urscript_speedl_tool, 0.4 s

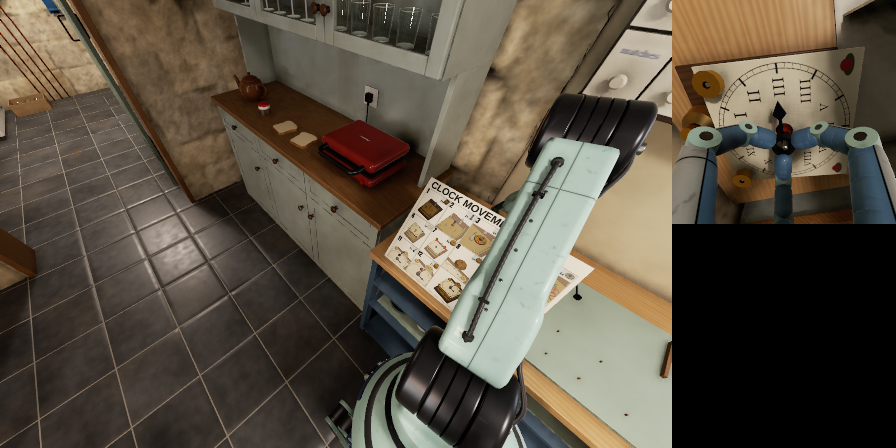R 535 617 520, 0 100 1, -100 0 7, 18, tips 0 -17 132, 14 8 132, -15 8 132. Base. Camera 1529, 0 75 66, 100 0 0

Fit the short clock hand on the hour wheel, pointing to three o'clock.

speedl(in_tool([0.002, 0.000, 0.012, 0.00, 0.00, 0.00]), a=5)
rq_move(250)
set_thumb([0.000, 0.000, 0.000])
set_index([0.000, 0.000, 0.000])
set_middle([0.000, 0.000, 0.000])
set_base([0.000, 0.000, 0.000])
